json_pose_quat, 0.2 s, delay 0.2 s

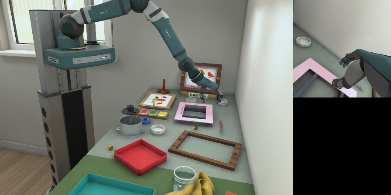R 552 472 92, 0 17 -99, 84 53 9, 52, tips 15 14 124, 24 80 126, 6 81 125. Base. Camera 1138 -538 507, -68 65 -34, 69 72 0
{"arm": {"position": [0.552, 0.472, 0.092], "rotation": [0.042, -0.478, -0.874, -0.073], "gripper": 0.052, "thumb": [0.015, 0.014, 0.124], "index": [0.024, 0.080, 0.126], "middle": [0.006, 0.081, 0.125]}, "base": [0.000, 0.000, 0.000]}

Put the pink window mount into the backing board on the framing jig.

{"arm": {"position": [0.551, 0.474, 0.058], "rotation": [0.041, -0.479, -0.874, -0.073], "gripper": 0.051}, "base": [0.000, 0.000, 0.001]}
